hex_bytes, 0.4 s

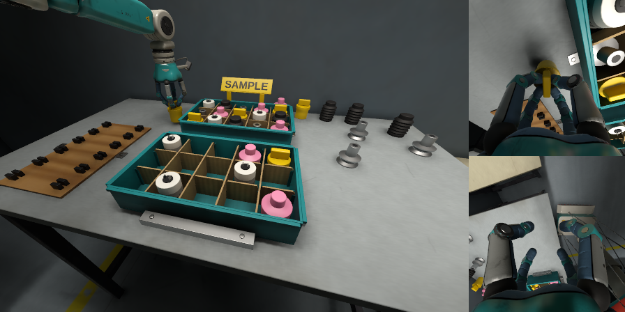R 465 82 17, 0 100 -1, -96 0 -29, 56, tips 0 -34 123, 34 0 124, 0 34 123, -35 0 124. L -210 210 585, 0 100 0, 99 0 14, 15, tips 0 14 123, 15 0 123, 0 -15 123, -14 0 122. Base. Head 29 37. Camera 281, 0 60 80, 100 0 0

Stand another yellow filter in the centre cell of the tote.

8008008008008008008DE8008008008008008008008008008008008006308AD4EE802803934FFF8008008007F08007F480080080080F8007F9800800800800800
